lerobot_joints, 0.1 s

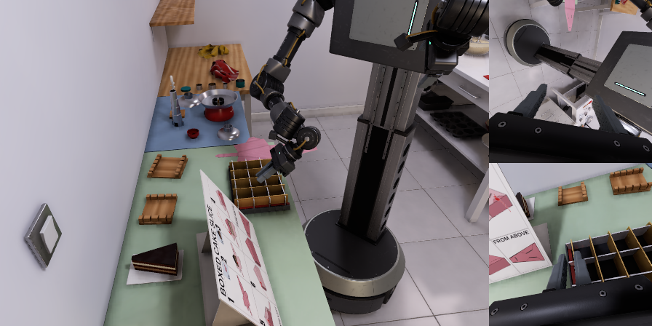R joints 34 14 -66 88 -46 -105 -35, 520 -165 145, 55 -49 -67, -66 -75 0, 14. L joints 122 39 -110 108 -71 68 -74, 376 202 567, -61 -35 -71, -61 -35 71, 80. Torso joints 915. Base. Camera 1207 404 851, -59 -55 -59, -67 74 -3
{"right_j1.pos": 33.9, "right_j2.pos": 14.4, "right_j3.pos": -65.7, "right_j4.pos": 88.5, "right_j5.pos": -46.4, "right_j6.pos": -104.8, "right_j7.pos": -34.7, "right_grip.pos": 12, "left_j1.pos": 122.1, "left_j2.pos": 38.7, "left_j3.pos": -110.0, "left_j4.pos": 108.4, "left_j5.pos": -70.8, "left_j6.pos": 67.8, "left_j7.pos": -73.8, "left_grip.pos": 73, "t1.pos": 914.6, "forward.pos": 0.0, "left.pos": 0.0, "turn_left.pos": 0.0}

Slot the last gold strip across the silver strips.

{"right_j1.pos": 33.1, "right_j2.pos": 14.3, "right_j3.pos": -63.5, "right_j4.pos": 90.2, "right_j5.pos": -46.6, "right_j6.pos": -106.7, "right_j7.pos": -36.6, "right_grip.pos": 12, "left_j1.pos": 122.1, "left_j2.pos": 38.7, "left_j3.pos": -110.1, "left_j4.pos": 108.3, "left_j5.pos": -70.8, "left_j6.pos": 67.8, "left_j7.pos": -73.9, "left_grip.pos": 73, "t1.pos": 914.6, "forward.pos": 0.2, "left.pos": 0.0, "turn_left.pos": 0.0}
